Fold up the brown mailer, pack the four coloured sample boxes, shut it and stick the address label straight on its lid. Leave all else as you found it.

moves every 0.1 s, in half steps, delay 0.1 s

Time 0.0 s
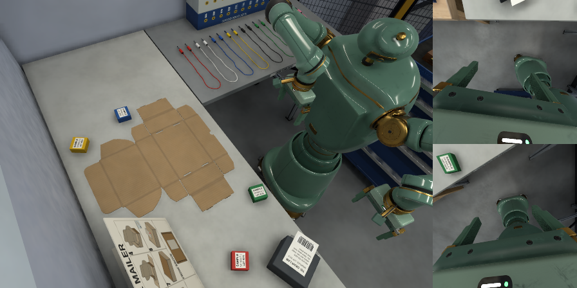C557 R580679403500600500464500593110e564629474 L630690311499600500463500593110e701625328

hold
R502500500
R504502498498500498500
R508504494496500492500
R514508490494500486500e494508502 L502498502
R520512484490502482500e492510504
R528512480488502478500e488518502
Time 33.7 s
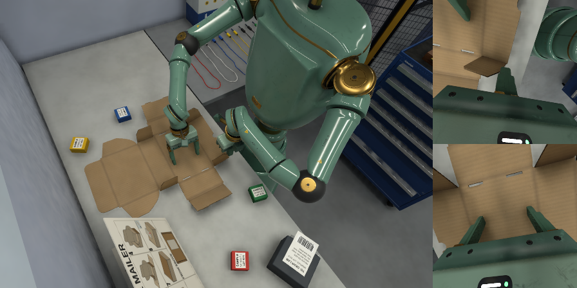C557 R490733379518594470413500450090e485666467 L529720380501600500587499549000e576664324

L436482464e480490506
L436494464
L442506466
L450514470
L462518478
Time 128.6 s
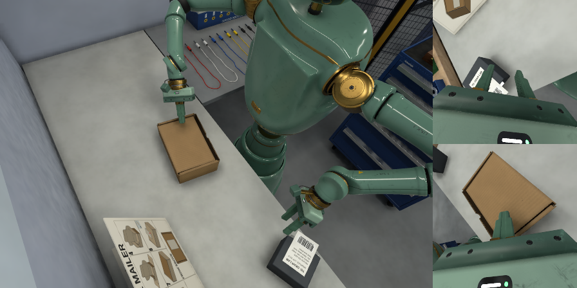C557 R484709405517575436403525504000e477651512 L573706307455583468518544588046e655615320

R482496498486466518500 L578492498476528508500
R482496498486466518500 L578490498476528510500
R482498500486466516500 L578490498476528510500
R482496498486466516500 L578492500476528508500
R482496498486468516500 L574496502478528508500
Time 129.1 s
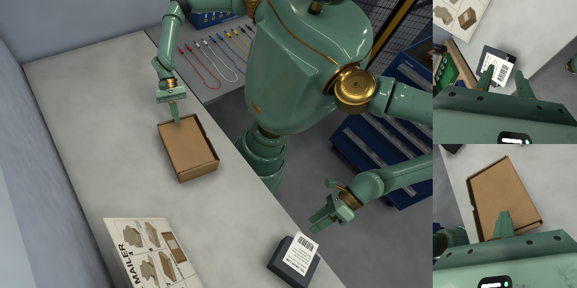C557 R479708405527569433405510472000e477653512 L593703307441572464534563570046e672609342

R488498500490480510500 L546498504486518506500
R496500500 L518500502
hold
hold
hold
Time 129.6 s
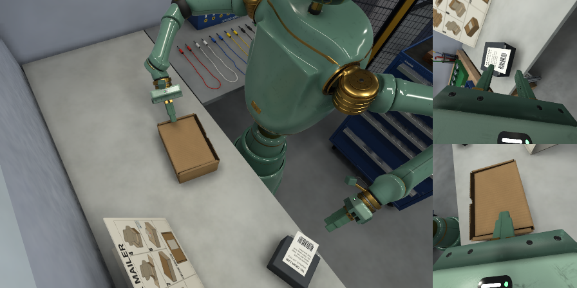C557 R477708404532566432409500457000e478655510 L604703307434566465540571558046e682617361

hold
L478522482
L458546466
L452552462
L462542472502500498500
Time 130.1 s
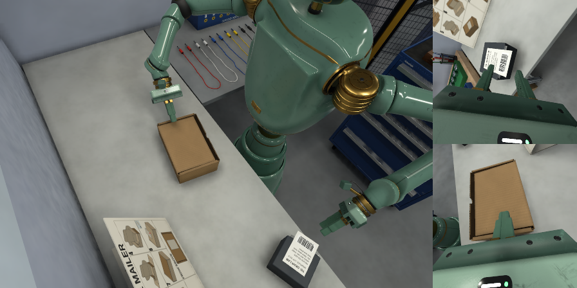C557 R477708405532566432409500458000e478655511 L599708304433566465540571558046e680621353

L470530484
L478522490
L488512494
hold
L500500500
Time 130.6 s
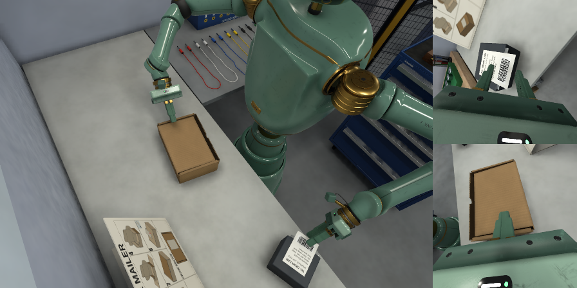C557 R477708404532567432409500458000e478655510 L592715299434566465540571558046e675627342

L500500502500500500460
L500500500500500500460
L500498500500500500466
hold
L500504494
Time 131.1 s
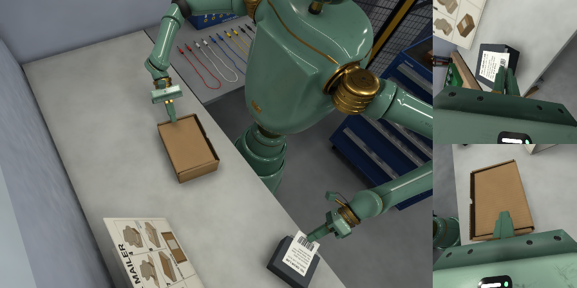C557 R477707405532566432409500458000e478655510 L592714300433566465540571557004e675627342

L498476490
L496444486
L492424484502500498500
L488416484
L484416482
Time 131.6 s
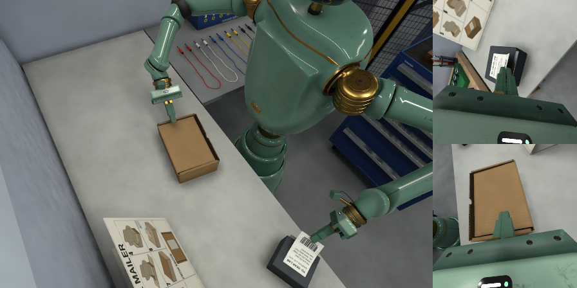C557 R477708404532567432409500458000e478655510 L591704297434566465541571558000e673617341

L484422482
L490450486
L496478496
hold
hold
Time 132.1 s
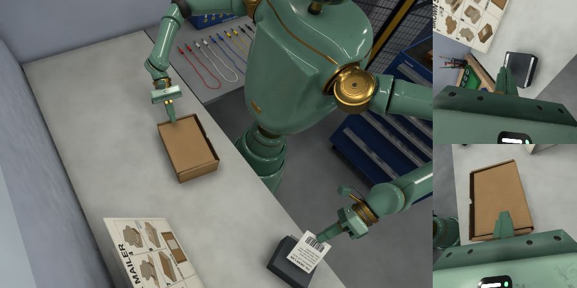C557 R477708404532566432409500458000e478655510 L588689294434567465541571558000e669603341

L458498510500506500500
L414496522500510500500
L388498532500514500500
L390498532500514500500
L392498536500514500500
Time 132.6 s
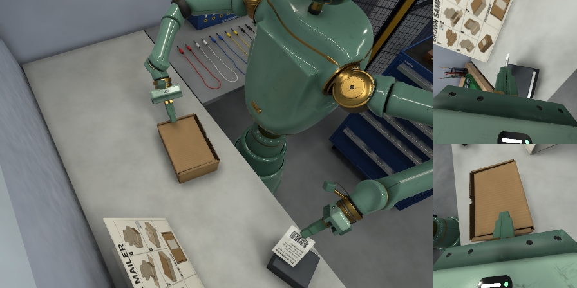C557 R477708404532567432409500458000e478655510 L573689297432566469544571555000e661601331

L394498538500514500500
L394496544498514500500
L394496548498514500500
L402498552500514500500e450568454
L408498552500512502500e478618462
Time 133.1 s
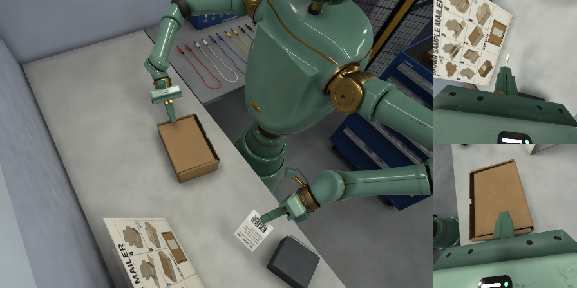C557 R477708404532567432409500458000e478655510 L546688307429566477550571549000e641606314

L424494544498510502500e506688486
L440496538500508502500e504708508
L444496542500510502500
L440500546500510502500
L428500560500510500500
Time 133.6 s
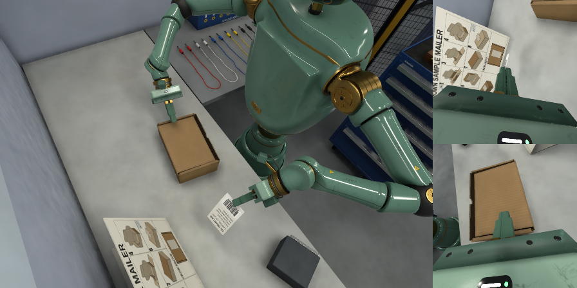C557 R477708404532567432409500458000e478655510 L527688319427567483554571546000e637647311

L422500574500510500500
L426500584498510502500
L434502590500510502500
L444502596500510500500
L454504600500510500500
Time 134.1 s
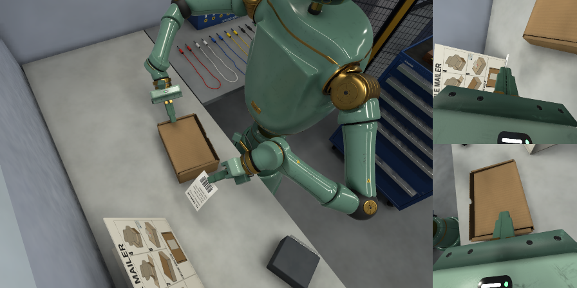C557 R477708404532567432409500458000e478655510 L510688336426566489558571540000e613673317

L460506604500510502500
L462506606500508502500
L464506608500508500500
L464504606500508500500
L464506606502508500500
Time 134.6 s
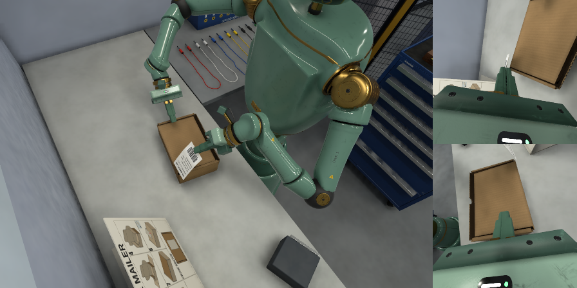C557 R477708404532567432409500458000e478655510 L496690366425566496561571535000e591685330

L464506606502508500500
L464506606500510500500
L470504590500508500500
L484500552
hold
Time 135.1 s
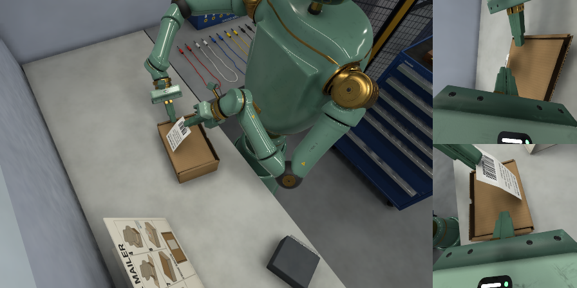C557 R477708404532567432409500458000e478655510 L487692393425567502564571530000e574691347

hold
hold
hold
L500520500500502500500
L502540498
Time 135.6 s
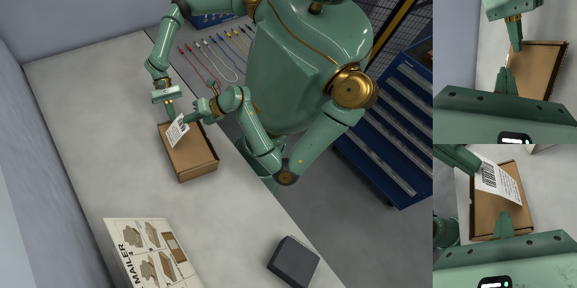C557 R477708404532566432409500458000e478655510 L486691395425566502564571530000e573691348

L512540502500502500500
L522530510
L526526512
L524526512
L520530508
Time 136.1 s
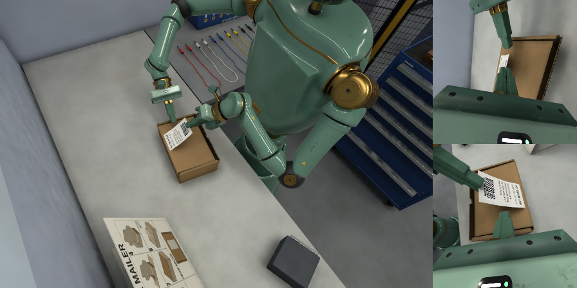C557 R477708404532566432409500458000e478655510 L490700396425566503564571529000e579693347

R504500494 L518530508
R516504470 L516532506
R528512446 L514534506
R528522448500502502500 L512536504
R518530466 L510532504
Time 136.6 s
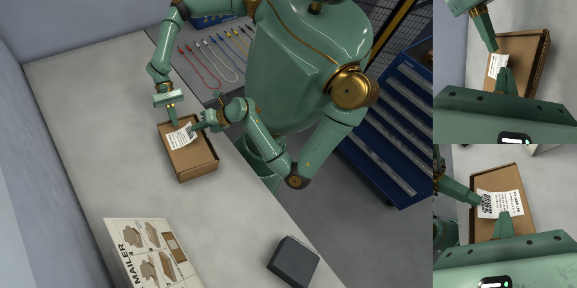C557 R480709399532566432410500457000e477657506 L494709398425566503564571529000e585695347

R510532486 L508520504
R504528496500500500500
R502516500
L504508502
R500510502
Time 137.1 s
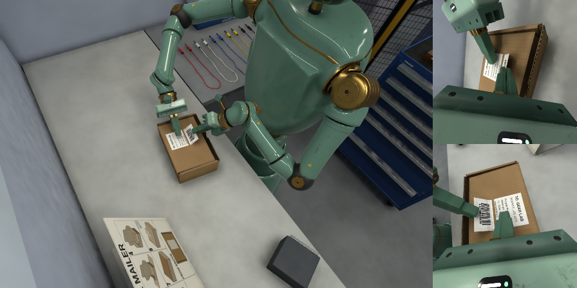C557 R482715394531566432409500458000e477660501 L495712398424565503563572528000e587696347

L504508502502500494514
L504508502502500494511
hold
L500498500
L504496502
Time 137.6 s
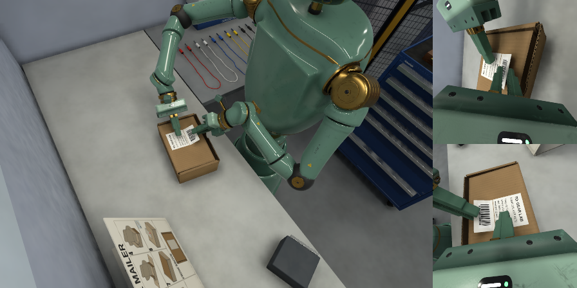C557 R482715394531566432409499458000e478661501 L495713398425566503564571528011e587696347

L524486512
L544474520
L530466514
L502464500500500500489
L464478480500500494500
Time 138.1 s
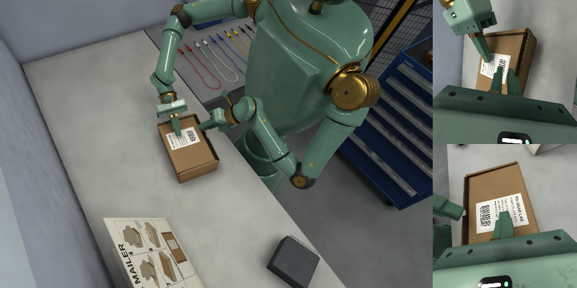C557 R482715394531566432409499458000e478661501 L501709401425567504564571529012e589698349

L440500464500500488500
L434522460498500486500
L444534464500500488500
L462540476
R498510502 L482540490500500498500
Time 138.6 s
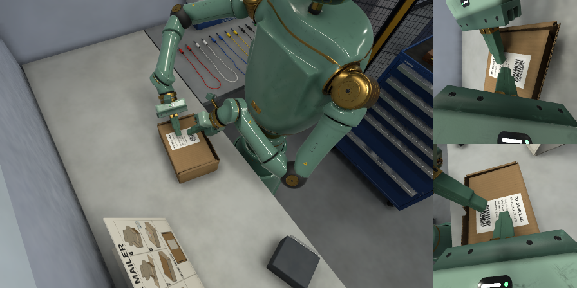C557 R482715394531566432409499458000e478661501 L489710394432573503570565529000e580694347

R490510498 L516528506
R480510494 L544514520
R474512490 L562510528
R474512490 L562512530
R484512494e496498486 L542512520
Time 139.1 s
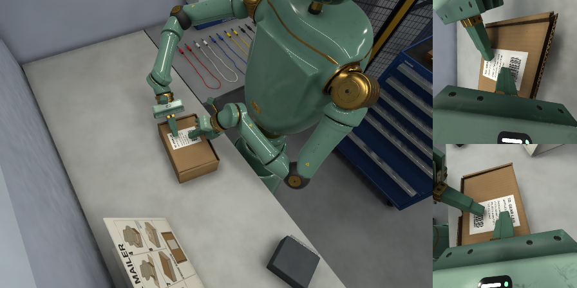C557 R479714392531566431409500458000e477661499 L493715395431573503570565529000e584695348

hold
L510510506
R500514504
hold
R500506504 L508502504
R500474510 L510470496
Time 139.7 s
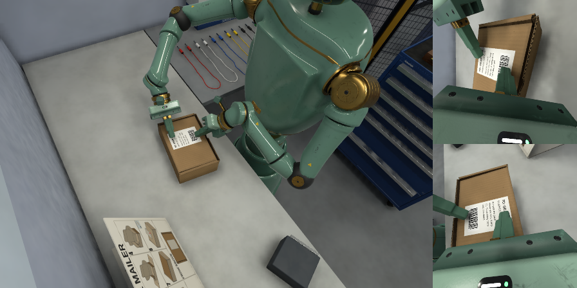C557 R476714391531566431409499458000e477661497 L497716397431572502570566528000e587697349

R496438520 L512434482
R488426546 L518428452
R484442574502500500540 L526448424500500498540
R480460590502500500540 L530466406500500498540
R478466594500500500540 L530472402500500500540
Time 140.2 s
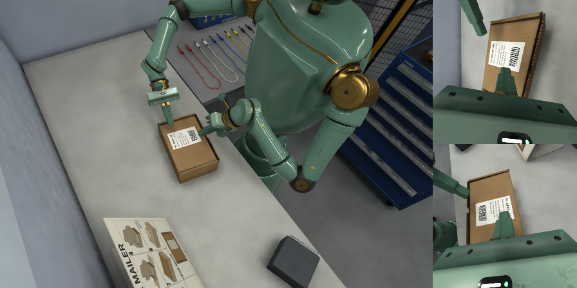C557 R474702400531567432409500459009e476653507 L501704388432573503571564529007e589694343

R478470594500498498531e524468576 L530474402500500500533
R480474588e524468566 L530474404
R486482558 L530476402
L528478408
L518486442
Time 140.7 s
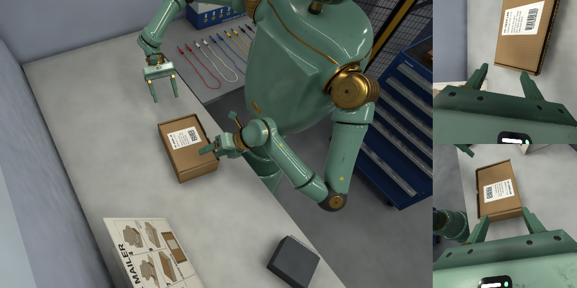C557 R469695422531567432409500459070e481646524 L509697363432574504571564529070e604681324

R502500500500500500500 L508494478
hold
L500500502
hold
hold
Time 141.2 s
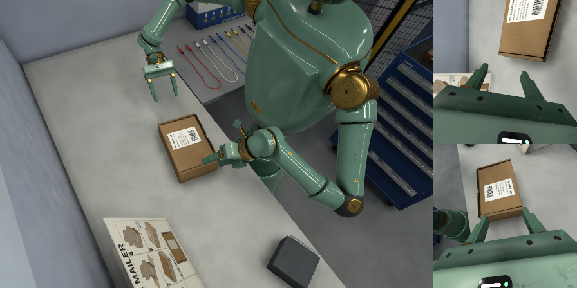C557 R469695422531567432409500458070e481646525 L511695355432574504571564529070e609676319

R500500500
R500500500 L502502500
hold
hold
hold
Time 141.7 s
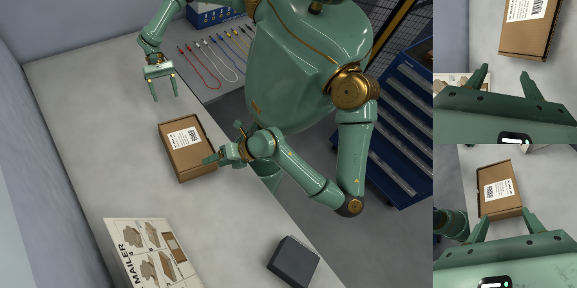C557 R469695422531567432409500458070e481646525 L512696355433574503571564529070e610676319

R500500500
hold
hold
hold
hold
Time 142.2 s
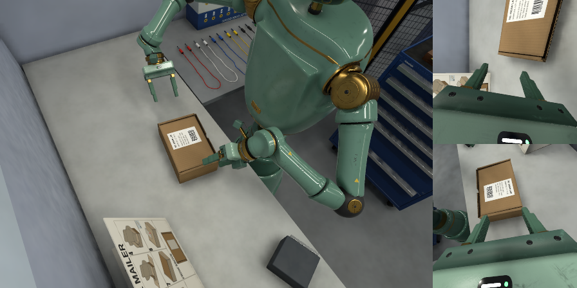C557 R469695422531567432409500458070e481646525 L512696355433574503571564529070e610676319

hold
hold
hold
hold
hold
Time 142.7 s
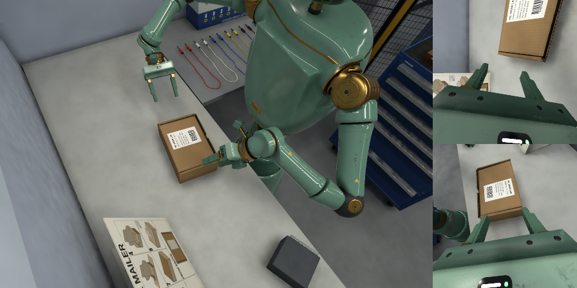C557 R469695422531567432409500458070e481646525 L512696355433574503571564529070e610676319

done
